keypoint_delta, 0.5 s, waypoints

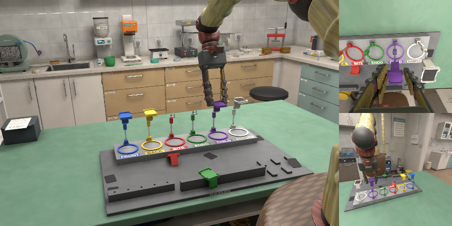R 162 314 1005, 9 93 -35, 96 1 27, 42. Base. Camera 483, -1 34 94, 100 3 0

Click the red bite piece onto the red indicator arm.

R499492501491500498512500503 B500501500
